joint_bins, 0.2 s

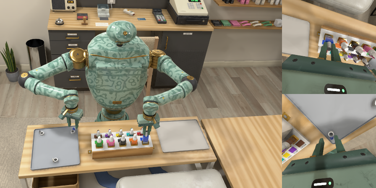R joints 67 68 -69 133 112 -111 -58, 366 -260 73, 1 0 -100, -40 -92 -1, 34. L joints 102 28 -92 92 129 -110 102, 520 136 148, 0 0 -100, 5 -100 0, 14. Torso joints 319. Base. Camera 1553 -163 1268, -76 18 -62, 15 98 9

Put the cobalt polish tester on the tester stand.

119 131 127 127 116 137 122 80 128 128 128 128 128 128 128 0 128 128 128 128
